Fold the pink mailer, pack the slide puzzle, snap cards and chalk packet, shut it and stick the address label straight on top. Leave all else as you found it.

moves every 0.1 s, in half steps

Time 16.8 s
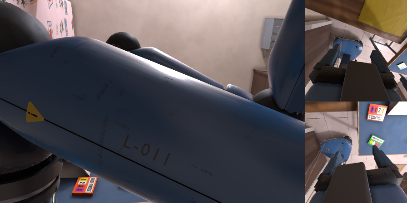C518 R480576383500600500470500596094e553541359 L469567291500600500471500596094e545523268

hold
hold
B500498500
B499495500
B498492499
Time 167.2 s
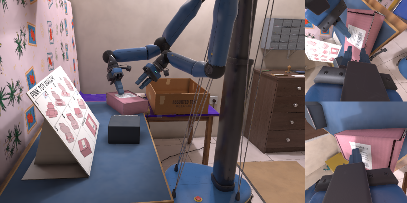C518 R459596575535574443461567563000e514538636 L481588586434565461555576534026e573554547

R512520504 L543446458509500483526
R504502501 L541446460509500481500
R506486503 L536450465507498481500
R519488511 L521468479504498488500
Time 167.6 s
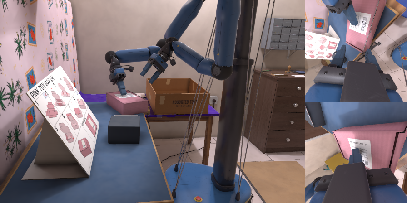C518 R462597577535574443461567563000e516539637 L491575576445577468565564540060e578554542

R531498519
R526514516
R509520505
R504504501
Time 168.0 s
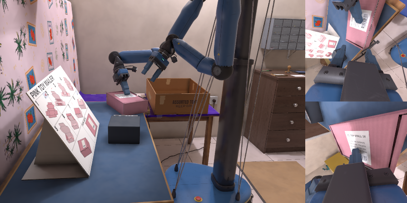C518 R467598580535574443461567563000e521542639 L493573575446578468566563541060e579554542

R508486503
R521484511
R530494519
R524514514
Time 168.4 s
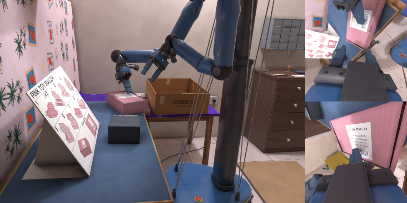C518 R470596582535574443461567564000e526545641 L492573575446578468566563541060e578554542

R509522505
R497492506
R494460513504500503500
R503454535516502517500
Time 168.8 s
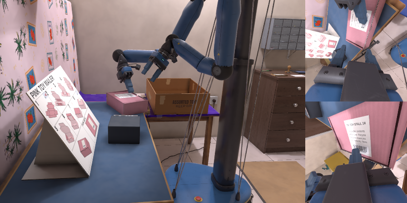C518 R471594584534575444461566564000e527546642 L492573575446578468566563541060e579554542

R517464559530504531500
R525468573536506540500
R527466577538506544500
R526468579540506543500
